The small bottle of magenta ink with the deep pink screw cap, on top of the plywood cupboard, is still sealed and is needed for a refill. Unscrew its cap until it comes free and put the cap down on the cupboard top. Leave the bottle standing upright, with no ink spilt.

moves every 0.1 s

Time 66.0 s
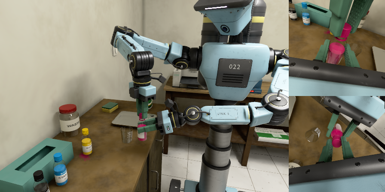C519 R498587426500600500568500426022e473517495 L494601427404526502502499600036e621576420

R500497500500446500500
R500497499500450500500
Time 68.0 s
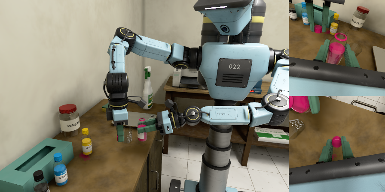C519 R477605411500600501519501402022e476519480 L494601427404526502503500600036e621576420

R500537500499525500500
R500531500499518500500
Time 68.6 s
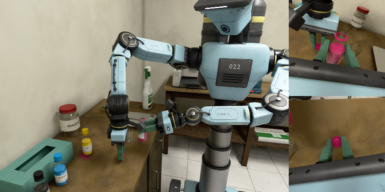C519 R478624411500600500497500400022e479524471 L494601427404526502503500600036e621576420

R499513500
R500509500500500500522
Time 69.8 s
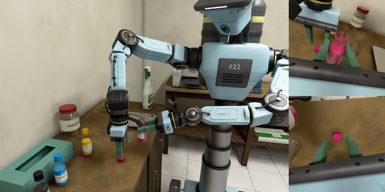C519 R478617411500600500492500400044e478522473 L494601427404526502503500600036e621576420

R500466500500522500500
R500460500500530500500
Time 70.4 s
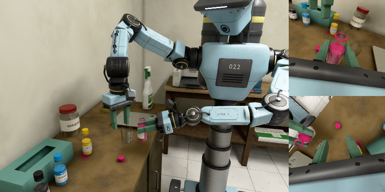C519 R479587412500600500424500435044e482506480 L494601427404526502503500600036e621576420

R523465516500538500500
R531478523500537500500
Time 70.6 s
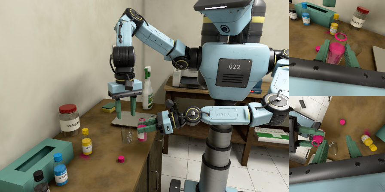C519 R485581416500600499409499459044e484500485 L494601427404526502503500600036e621576420

R535491525501534500497e504485520
R530502522501527499500e502492514
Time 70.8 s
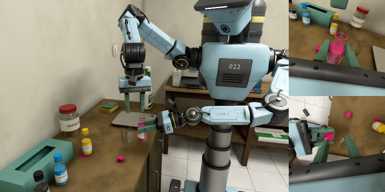C519 R493580422499600500402499482041e485496489 L494601427404526502503500600036e621576420

R522509516501519499500
R514515510501509500500
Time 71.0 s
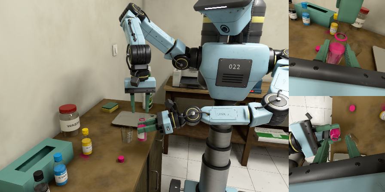C519 R496582425500600500400500494041e486494491 L494601427404526502503500600036e621576420

R508520505500503500500
R503518502
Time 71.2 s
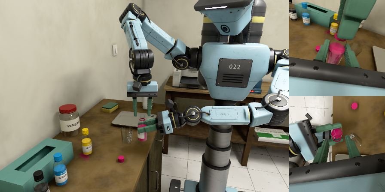C519 R498587426500600500400500495041e486494490 L494601427404526502503500600036e621576420

R500512500500499499460
R500506500
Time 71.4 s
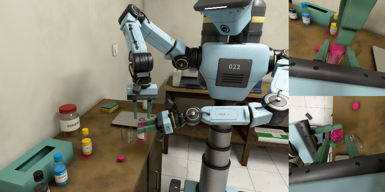C519 R498589426500600500400500494032e485496489 L494601427404526502503500600036e621576420

R500501500500500500500
hold
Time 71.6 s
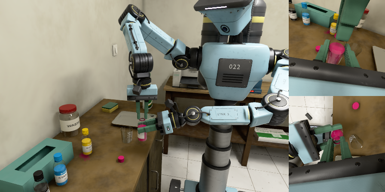C519 R498589426500600500400500495017e485496489 L494601427404526503503500600036e621576420

hold
hold
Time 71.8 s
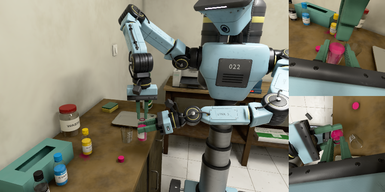C519 R498589426500600500400500495017e485496489 L494601427404526503503500600036e621576420

hold
hold
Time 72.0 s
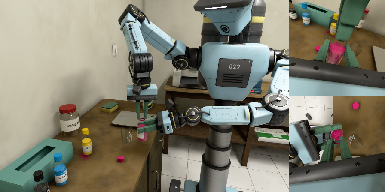C519 R498589426500600500400500494017e485496489 L494601427404526503503500600036e621576420

L500500500500500500536
hold
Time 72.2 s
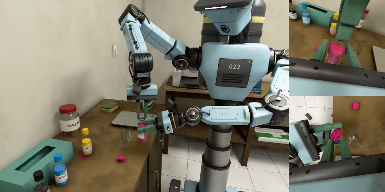C519 R498589426500600500400500495017e485496489 L494601427404526503503500600051e621576420

hold
hold
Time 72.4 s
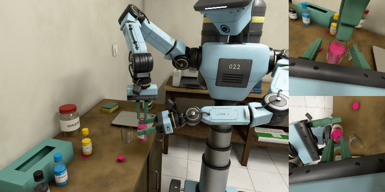C519 R498589426500600500400500495017e485496489 L494601427404526503503500600072e621576420

hold
hold
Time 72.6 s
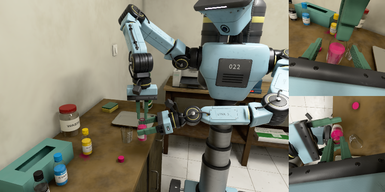C519 R498589426500600500400500495017e485496489 L494601427404526503503500600072e621576420

R498500500 L502500500
R494500500 L507499500
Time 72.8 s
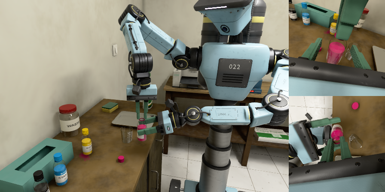C519 R497589426500600500400500495017e485496489 L495601427404526503503500600072e621576420

R487500501 L513497499
R480500503 L519495499
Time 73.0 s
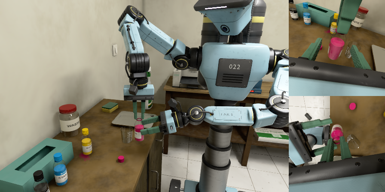C519 R494589426500600500400500495017e484497490 L498600427404526502503500600072e624577419

R473500504 L525494499
R467500504 L532493499
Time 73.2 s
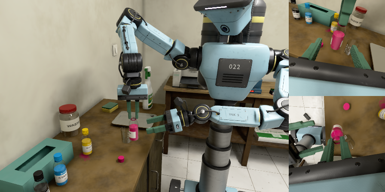C519 R487589427500600500400500495017e482499492 L504599426404526502502500600072e629579416

R460501506 L533493499
R454502510e490512515 L529493499
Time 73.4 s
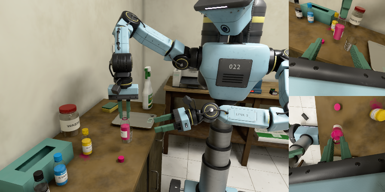C519 R478589429501600500400501495017e479502495 L512597426404526502502500600072e637581413

R451504514e491513516 L522495500
R450505516e490516516 L515497500
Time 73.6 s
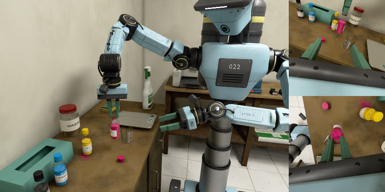C519 R467590432501600500400501495017e477505499 L516596426404526502502500600072e642581412

R451506518e491517516 L509498500
R451506520e492516514
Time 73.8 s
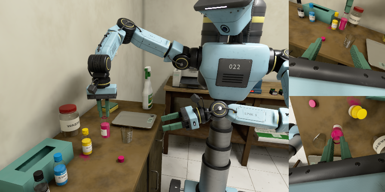C519 R456591436501600500400501495017e475509502 L518596426404526502502500600072e644581411

R451507519500500501500e493516509
R451507514 L500500500
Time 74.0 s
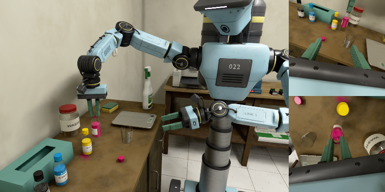C519 R445593440501600500400501495017e473513504 L518596426404526502503500600072e644581411

R452507508
R454505501
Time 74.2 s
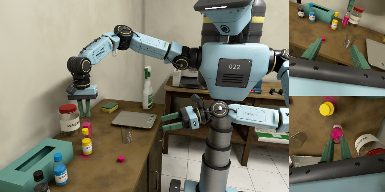C519 R434594441501600500400501495017e472517503 L518596426404526502503500600072e644581411

R459504497
R464504495
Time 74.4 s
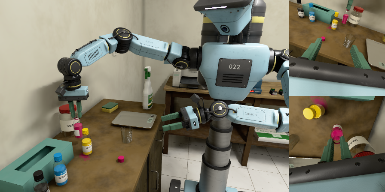C519 R425595441501600500400501495017e472520497 L518596426404526502503500600072e644581411

R469506494
R474510494
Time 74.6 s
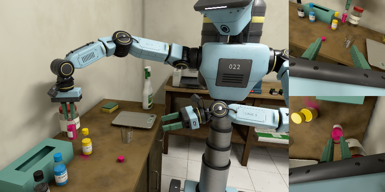C519 R419597439501600500400501494017e472524490 L518596426404526502503500600072e644581411

R482513495
R490514497
